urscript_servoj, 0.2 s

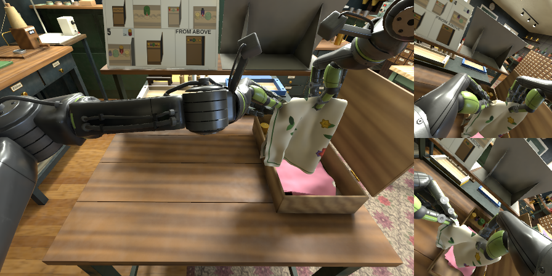R joints 139 54 -118 104 95 -69 45, 504 -243 321, 1 0 -100, 100 6 1, 0, tips 15 31 123, 21 46 124, 8 46 125, -13 47 122, -28 49 109. L joints 96 17 -83 109 34 -59 144, 497 -148 322, 19 -89 -41, -98 -20 -1, 0, tips 13 -39 125, 22 -51 126, 5 -48 125, -12 -47 122, -27 -49 109. Torso joints 358. Base. Head 0 40. Camera 108 10 541, 76 -1 -65, 0 -100 1
servoj([2.4314, 0.9432, -2.0543, 1.8076, 1.6495, -1.2056, 0.7796]) # right
rq_move(254) # right
set_thumb([0.015, 0.031, 0.123]) # right
set_index([0.021, 0.046, 0.124]) # right
set_middle([0.008, 0.046, 0.125]) # right
set_ring([-0.013, 0.047, 0.122]) # right
set_little([-0.028, 0.049, 0.109]) # right
servoj([1.6692, 0.2968, -1.4492, 1.8998, 0.6007, -1.0274, 2.5148]) # left
rq_move(255) # left
set_thumb([0.013, -0.039, 0.125]) # left
set_index([0.022, -0.051, 0.126]) # left
set_middle([0.005, -0.048, 0.125]) # left
set_ring([-0.012, -0.047, 0.122]) # left
set_little([-0.027, -0.049, 0.109]) # left
set_torso([0.358])
set_base([0.000, 0.000, 0.0000])
set_head([-0.0007, 0.6994])

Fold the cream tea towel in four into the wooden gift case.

servoj([2.4351, 0.9873, -2.0554, 1.8170, 1.6431, -1.2139, 0.7483]) # right
rq_move(255) # right
set_thumb([0.018, 0.058, 0.113]) # right
set_index([0.019, 0.032, 0.117]) # right
set_middle([0.005, 0.038, 0.121]) # right
servoj([1.6755, 0.2501, -1.4559, 1.8662, 0.6069, -1.0310, 2.4922]) # left
set_thumb([0.019, -0.074, 0.109]) # left
set_index([0.019, -0.031, 0.117]) # left
set_middle([0.005, -0.040, 0.121]) # left
set_ring([-0.012, -0.048, 0.122]) # left
set_base([0.000, 0.000, -0.0001])
